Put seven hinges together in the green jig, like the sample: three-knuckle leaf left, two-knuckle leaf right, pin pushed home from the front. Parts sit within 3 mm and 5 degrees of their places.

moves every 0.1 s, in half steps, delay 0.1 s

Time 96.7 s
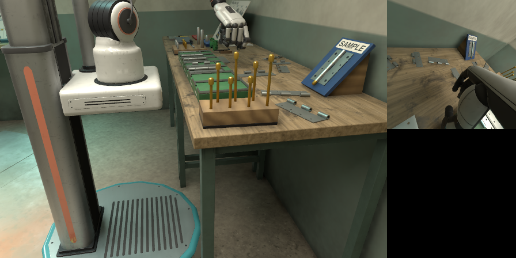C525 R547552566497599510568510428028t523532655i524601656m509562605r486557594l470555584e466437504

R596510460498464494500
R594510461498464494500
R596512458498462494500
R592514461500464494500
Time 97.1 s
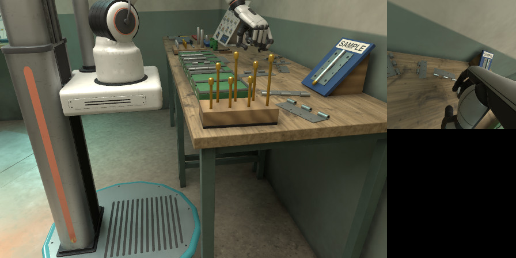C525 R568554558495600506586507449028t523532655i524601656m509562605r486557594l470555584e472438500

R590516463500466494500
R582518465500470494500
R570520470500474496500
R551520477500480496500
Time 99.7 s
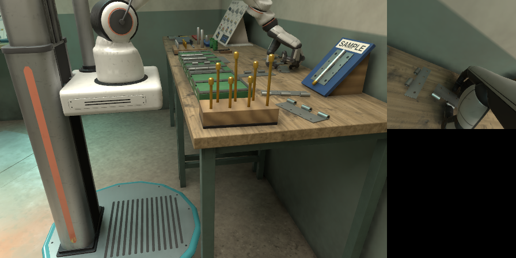C525 R599573551497600503598503482028t523532655i523601656m509562605r486557594l470555584e492450502

Rt501503500i500498501
Ri501496501
hold
Ri500495501
Rt500504499i500498499
Rt501511497i501491497m500500496r500500497l500501497
Rt501517495i502486494m500499495r500500496l501500496
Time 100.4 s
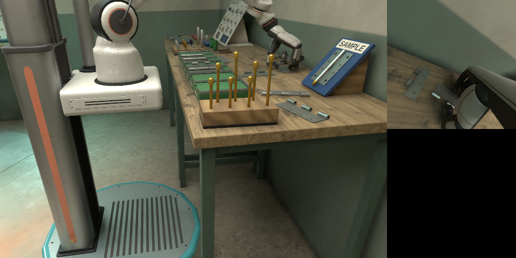C525 R599572551498600503598503482024t524534655i524597657m509562605r486557594l470555584e492450501

Rt502519494i503483493r500500496l501501496
Ri503482493m500500495r500500496l501501496
R496500498m500500495r500500496
R496496498r500501496l500501497
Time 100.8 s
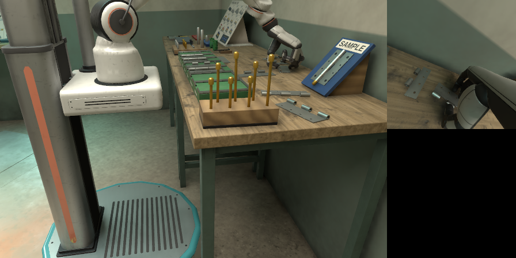C525 R599572551498600503598503482022t524536655i524597656m509561600r486557589l470556580e492450502

R496490496t501518494m500500496r500501496l500501497
R498480496m500500496r500501496l500501497
R496462496500496500500
R488448497500490500500m500501496r499501497l500501497
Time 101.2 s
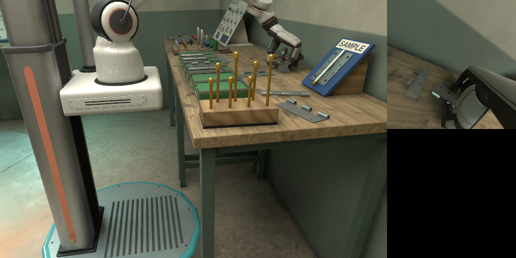C525 R599571551497600503598503482022t525537655i524598657m509561594r486558584l470558576e491449501

R466438494502472498500
R445434491504454498500
R433448490504450498500t500517494m500502498r500502498l500501499
R433466490504454500500
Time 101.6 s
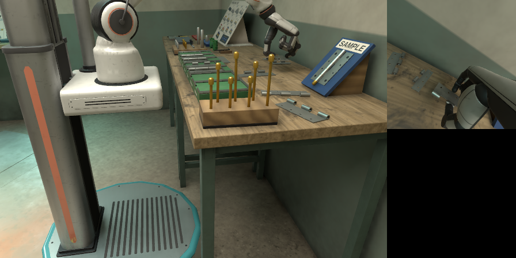C525 R592558551498600503600502502022t525537655i524598657m509562590r486559581l469559573e482440494

R435480490502458500500
R441484489504464500500
R441490491504468500500
R445492491504472500500
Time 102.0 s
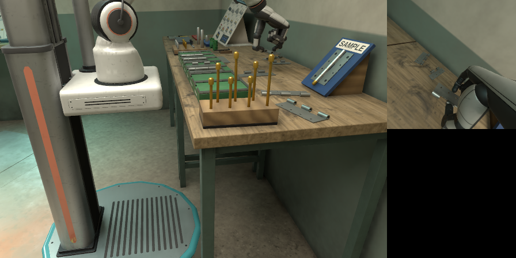C525 R578553549499600504594499533023t524537655i524598657m509564589r486560579l469560572e472433486

R445494491502474502500
R449494491502476502500
R445496491502474502500
R441498491504472502500
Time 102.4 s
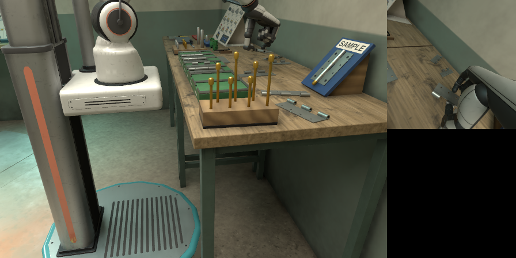C525 R567551548500600505586498551023t524537655i524598657m509564588r486560579l469560572e464429481

R437498490504472502500
R427500488504468500500t500517494i504481491r499501500
R417500487504464500500
R405502485502458500500
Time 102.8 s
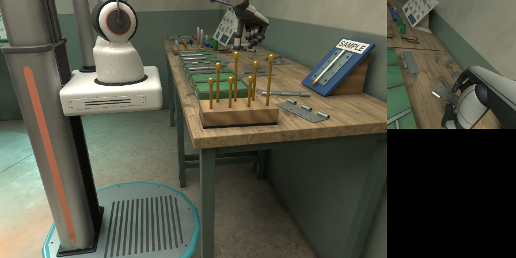C525 R551550547500600506570495571023t524537655i524598657m509564588r485561580l469560572e454426475

R395502486502452500500
R389502486504446502500
R393500486504442502500
R395502486504436502500
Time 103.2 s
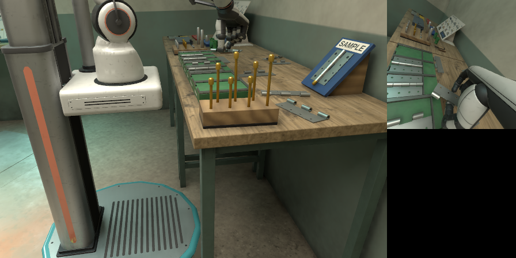C525 R532550545500600507545493589023t524537655i525598657m509564588r485561580l469560572e446425471

R399506486504434502500
R419514487504440502500
R441524489502450504500
R466532494500470506500
